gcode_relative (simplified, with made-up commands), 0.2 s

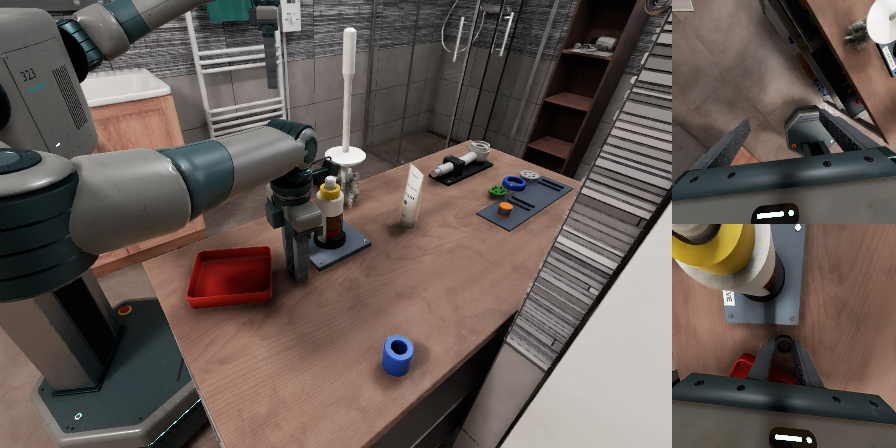R 593 -293 15, 0 0 -100, 40 -92 0, 33. L 562 215 253, 0 0 -100, 0 -100 0, 128. Camera 593 -798 491, 12 80 -59, 99 -14 2

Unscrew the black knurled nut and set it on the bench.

T1 G91 G1 X0.1 Y0.1 Z0.0 A0.0 B0.0 C0.0 S19.7
T2 G91 G1 X0.0 Y0.1 Z0.0
